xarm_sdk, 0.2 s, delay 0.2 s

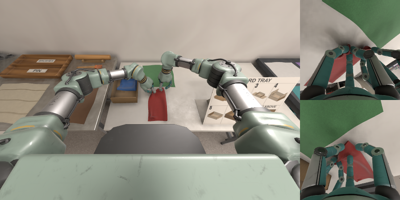R 587 -100 838, -3 2 -100, -88 -47 2, 32, tips 0 -24 146, 21 12 147, -21 12 146. L 565 -22 823, 11 -44 -89, 94 -26 24, 3, tips 0 7 148, 8 -6 148, -9 -7 147. Base. Head 0 57. Camera 98 0 1422, 54 0 -84, 0 -100 0
right.set_servo_cartesian([586.7, -99.6, 838.0, 178.8, 2.0, -61.9])
right.set_gripper_position(193)
right.move_thumb(0.0, -24.4, 146.5)
right.move_index(20.7, 12.2, 146.5)
right.move_middle(-20.6, 12.1, 146.3)
left.set_servo_cartesian([564.8, -22.3, 823.1, 165.1, 22.3, 68.9])
left.set_gripper_position(18)
left.move_thumb(0.0, 7.1, 147.7)
left.move_index(8.2, -5.7, 147.7)
left.move_middle(-9.0, -6.9, 146.7)
base.move(0.0, 0.0, 0.0)
head.move(-0.1, 56.9)

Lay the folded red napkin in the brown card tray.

right.set_servo_cartesian([586.5, -97.4, 819.5, 178.8, 2.0, -59.9])
right.move_thumb(0.0, -24.1, 146.1)
right.move_index(21.0, 12.5, 146.7)
right.move_middle(-20.9, 12.4, 146.4)
left.set_servo_cartesian([564.9, -22.2, 823.1, 165.1, 22.3, 68.9])
left.set_gripper_position(21)
left.move_thumb(0.0, -8.8, 138.7)
left.move_index(-10.3, 5.7, 135.3)
left.move_middle(7.0, 4.1, 135.7)
base.move(0.0, -0.1, 0.0)
